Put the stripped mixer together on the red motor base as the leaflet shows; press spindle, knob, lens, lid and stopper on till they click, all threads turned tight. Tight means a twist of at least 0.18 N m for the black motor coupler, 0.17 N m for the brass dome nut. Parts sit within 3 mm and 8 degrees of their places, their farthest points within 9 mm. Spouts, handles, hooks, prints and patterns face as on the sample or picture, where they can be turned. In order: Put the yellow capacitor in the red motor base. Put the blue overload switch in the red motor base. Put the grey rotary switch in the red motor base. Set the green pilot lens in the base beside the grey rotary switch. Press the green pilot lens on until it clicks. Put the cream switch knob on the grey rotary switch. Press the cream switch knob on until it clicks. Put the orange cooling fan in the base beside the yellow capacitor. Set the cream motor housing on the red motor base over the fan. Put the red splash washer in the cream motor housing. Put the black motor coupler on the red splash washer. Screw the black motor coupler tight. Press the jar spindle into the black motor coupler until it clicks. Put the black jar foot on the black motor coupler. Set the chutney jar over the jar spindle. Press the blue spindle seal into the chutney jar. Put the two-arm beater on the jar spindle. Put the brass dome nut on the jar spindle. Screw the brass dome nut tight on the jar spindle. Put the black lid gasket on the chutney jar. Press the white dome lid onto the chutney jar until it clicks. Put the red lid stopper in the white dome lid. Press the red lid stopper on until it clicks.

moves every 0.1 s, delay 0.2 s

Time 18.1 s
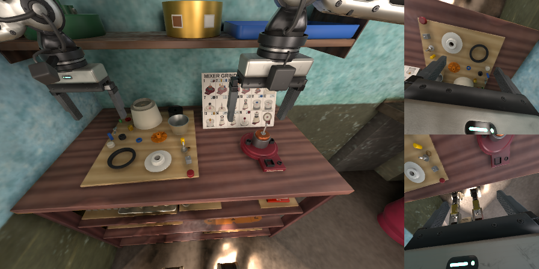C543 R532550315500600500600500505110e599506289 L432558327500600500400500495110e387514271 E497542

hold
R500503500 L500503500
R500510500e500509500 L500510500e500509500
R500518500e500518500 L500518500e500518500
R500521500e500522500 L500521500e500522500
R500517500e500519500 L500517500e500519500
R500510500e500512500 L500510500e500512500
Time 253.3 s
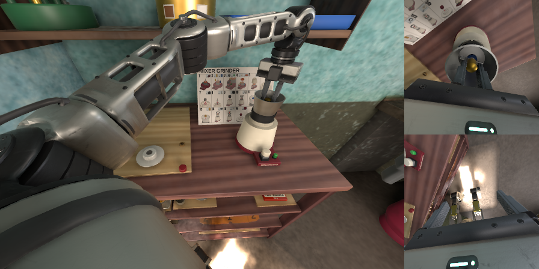C542 R584551268500600500574500433110e612506202 L560561360500600500566500425023e493516333 E542542

L500504500500547500500e499500500
L500504500500547501500
L500504500500547501500
L500504500500547500500
L499504500499546500500
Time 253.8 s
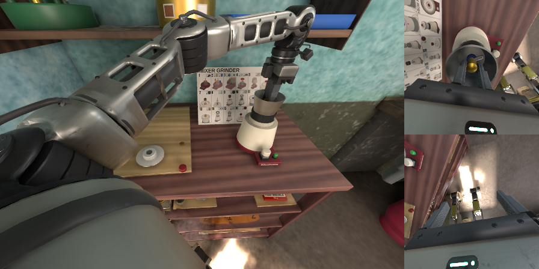C542 R584550268500600500574500433110e612506202 L560561360500600501487501401023e493516333 E542542

L500504500499543500500
L500504500499528501500
L500504499500511501500
hold
hold
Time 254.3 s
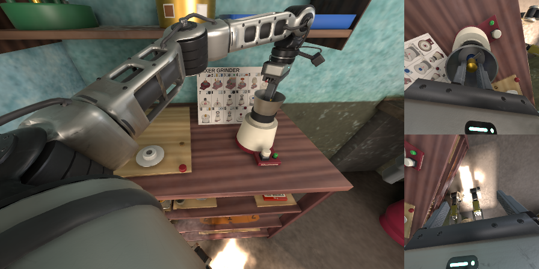C542 R584550268500600500574500433110e612506202 L560561360500600500435500424023e493517333 E542542

L499504500499509500500
L500505500499519500500
L500505500500534500500
L500505500500548501500
L500505500500555501500
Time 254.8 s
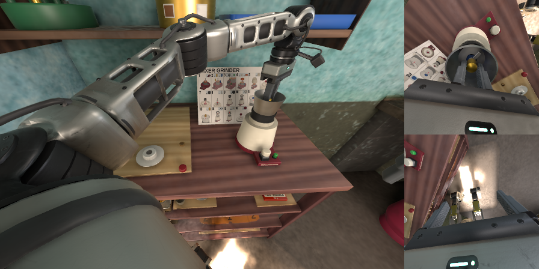C542 R584550268500600500574500433110e612506202 L560561360501600500417501445023e493517333 E542542

L500504500499552501500
L499504500499533500500
L499504500500513500500
hold
L500504500
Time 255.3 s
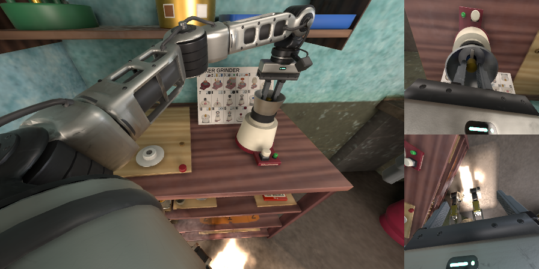C542 R584550268500600500574500433110e612506202 L560561360501600500401501510023e493518333 E542542

L500504500499501501500
L500505500499508501500
L500505500500518500500
L500505500500533500500
L500505500499542500500
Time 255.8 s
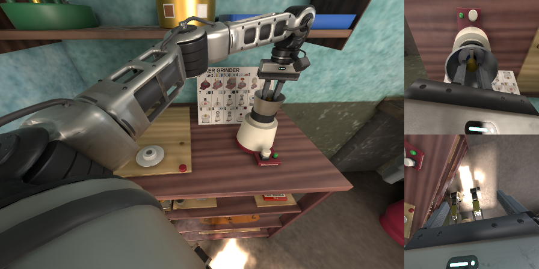C542 R584550268500600500574500433110e612506202 L560561360500600500403500523023e493518333 E542542

L500505500499530501500
hold
L500504500500502500500
hold
hold
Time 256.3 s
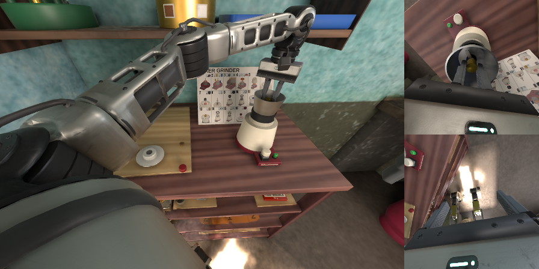C542 R584550268500600500574500433110e612506202 L560561360500600500420500559023e494519333 E542542

L500504500499500500490
L500503500500501500500
L500503499500504500500
L500503500500507501500
L500503500499506501500
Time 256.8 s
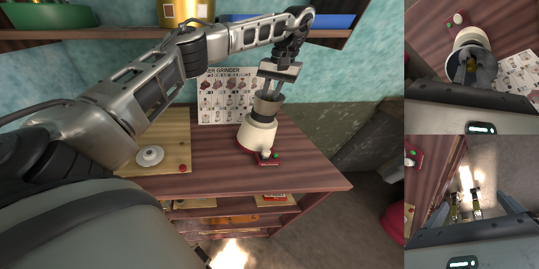C542 R584550268500600500574500433110e612506202 L560561359501600501421500561023e493519333 E542542

hold
hold
L499503499500500500510
hold
L500501500500499500500
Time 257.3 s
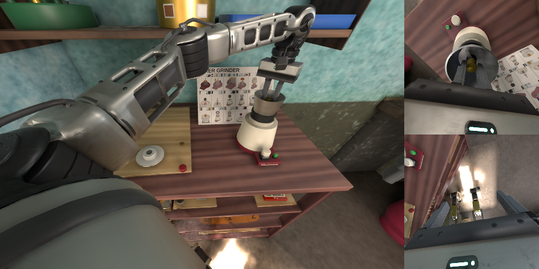C542 R584550268500600500574500433110e612506202 L560562359500600500424500566033e493519333 E542542

L500498501500492500500
L500497500500482500500
L500498500500468500500
L500499500500456500500
L500500500500450500500
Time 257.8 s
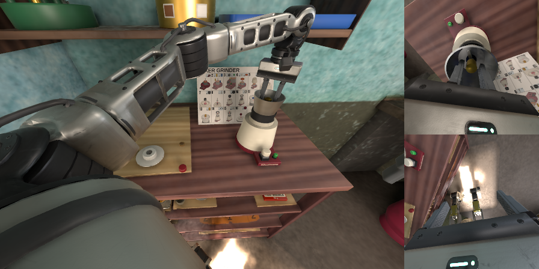C542 R584550268500600500574500433110e612506202 L560561359500600500410500544033e493518333 E542542

L500500500500449500500e500496499
L500500500500449500500
L500499500500449500500
L500500500500449499500
L500500500500449499500
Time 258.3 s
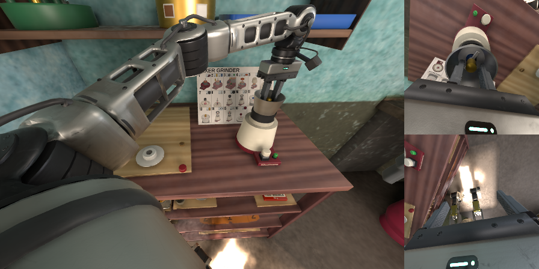C542 R584550268500600500574500433110e612506202 L559561359500600500411500454033e494517333 E542542

L500500500500449500500
L500500500500452500500
L500500500500470500500
L500500500500489500500
L500500500500498500500
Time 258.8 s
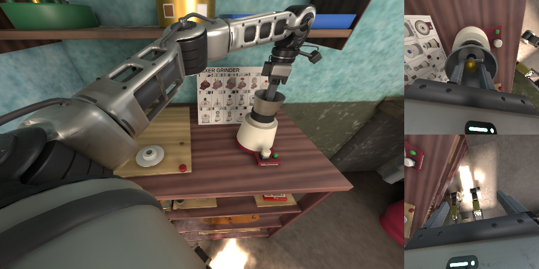C542 R584550268500600500574500433110e612506202 L560561359500600500472500404033e493517333 E542542

hold
hold
L500500500500502500500
L500501501500503500500
hold
L500500500
